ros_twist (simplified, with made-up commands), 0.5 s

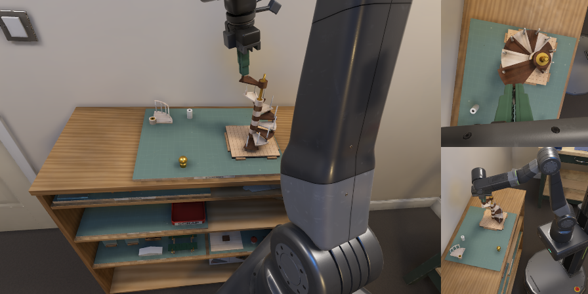R 465 -285 1115, -9 -19 -98, -91 40 0, 3. Base. Camera 75 242 1409, 48 -57 -67, -72 -69 7

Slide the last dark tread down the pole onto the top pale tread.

twist: {linear: {x: 0.000, y: 0.001, z: -0.066}, angular: {x: 0.00, y: 0.00, z: 0.00}}
gripper: {position: 0.000}
cmd_vel: {linear: {x: 0.000, y: 0.000}, angular: {z: 0.000}}
